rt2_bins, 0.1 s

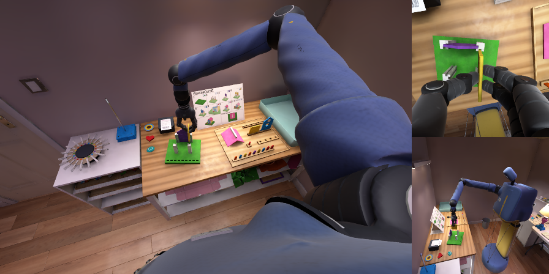R 769 -170 216, -1 -3 -100, -37 -93 3, 1, tips 0 -12 176, 15 10 178, -15 11 177. Base. Head -22 50. Camera 130 -33 911, 59 -24 -77, -37 -93 0

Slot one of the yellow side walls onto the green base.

0 128 128 127 128 128 128 255 128 128 128 128 128 128 128 128 128 128 128 128 128 128
